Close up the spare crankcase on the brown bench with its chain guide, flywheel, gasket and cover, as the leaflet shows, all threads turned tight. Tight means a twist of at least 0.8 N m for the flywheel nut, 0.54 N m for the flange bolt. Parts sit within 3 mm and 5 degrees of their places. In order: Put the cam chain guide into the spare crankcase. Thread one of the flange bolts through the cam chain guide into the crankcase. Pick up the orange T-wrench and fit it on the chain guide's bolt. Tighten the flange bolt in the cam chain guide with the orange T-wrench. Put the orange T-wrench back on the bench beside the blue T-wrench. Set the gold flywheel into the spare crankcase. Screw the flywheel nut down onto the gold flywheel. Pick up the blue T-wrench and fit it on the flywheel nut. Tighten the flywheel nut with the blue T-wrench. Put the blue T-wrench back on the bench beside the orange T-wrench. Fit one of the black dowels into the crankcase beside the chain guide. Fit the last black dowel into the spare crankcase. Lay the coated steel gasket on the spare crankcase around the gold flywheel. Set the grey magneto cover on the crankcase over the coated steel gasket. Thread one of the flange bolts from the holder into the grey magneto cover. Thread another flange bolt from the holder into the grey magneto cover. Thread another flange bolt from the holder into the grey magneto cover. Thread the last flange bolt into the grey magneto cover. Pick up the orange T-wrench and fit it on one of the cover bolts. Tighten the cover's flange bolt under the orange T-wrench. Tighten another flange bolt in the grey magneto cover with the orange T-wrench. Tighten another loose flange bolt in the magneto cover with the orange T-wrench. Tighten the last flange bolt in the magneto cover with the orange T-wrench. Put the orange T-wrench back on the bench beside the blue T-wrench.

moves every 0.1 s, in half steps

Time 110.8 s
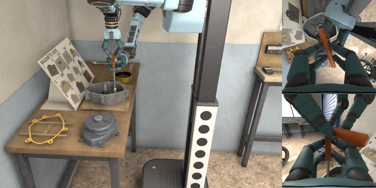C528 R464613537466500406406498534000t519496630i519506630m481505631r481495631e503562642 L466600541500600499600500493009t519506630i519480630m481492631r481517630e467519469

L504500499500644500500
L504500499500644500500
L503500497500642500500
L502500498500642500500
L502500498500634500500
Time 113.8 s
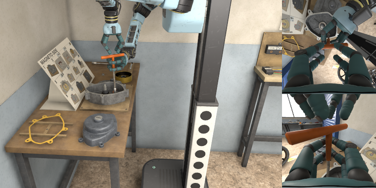C528 R464613538467500406406498533000t519496630i519506630m481505631r481495631e503561642 L466594541501600500592500540023t519520631i519480631m481480631r481520631e468514469

L502500498500366500500
L502500498500366502500e501490506
L502500498500366502500
L502498500500366500500
L502498500500374500500
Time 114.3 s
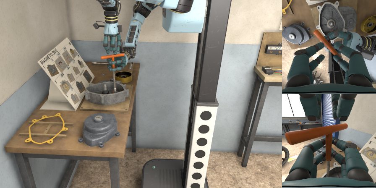C528 R464613538467500406406498533000t519496630i519506630m481505631r481495631e503561642 L466594541500600500517500598023t519520631i519480631m481480631r481520631e468512469

L502498500500410500500
hold
L503500497500484500500
hold
hold
hold
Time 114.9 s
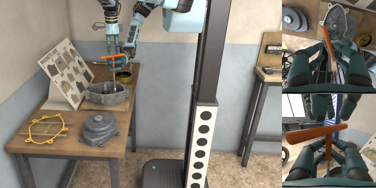C528 R464613538467500406406498533000t519496630i519506630m481505631r481495631e503561642 L466594541500600500487500599023t519520631i519480631m481480631r481520631e469512469

hold
L498508500500468500500
L494518501500440500500
L494526501500442500500e497508513
L498526500
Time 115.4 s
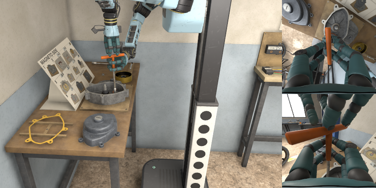C528 R464613538467500406406498534000t519496630i519506630m481505631r481495631e503561642 L465596541501600500464500593023t519520631i519480631m481480631r481520631e468513470

L502524500
L502518498t500495500i500504500m500505500r500496500
hold
L502504498t500495500i500504500r500496500
Lt500495500i500504500m500505500r500496500
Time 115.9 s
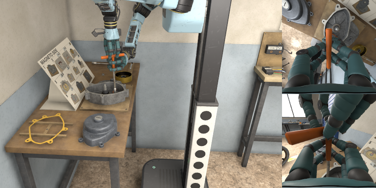C528 R464613538467500406406498533000t519496630i519506630m481505631r481495631e503561642 L465600541500600500459500591014t519514631i519484631m481485631r481516631e468514471

Lt500495500i500504500m500505500r500496500
Lt500499500i500504500r500496500
Lt500499500i500501500m500501500r500499500
Lt500493497i500510496m500510496r500491496
Lt500486494i500518492m500518491r500482492
Lt500483492i500524488m500524487r500477488
L504498499500508500500m500523488
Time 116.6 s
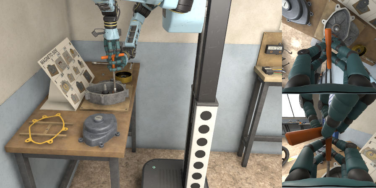C528 R464613538467500406406498533000t519496630i519506630m481505631r481495631e503561642 L465600541500600500460500591009t519511631i519486631m481488631r481513630e468514471

L504498499500546500500
L504500499500592500500
L503500497500626500500t500485493
L505500497500640500500e500504498
L505500497500646500500
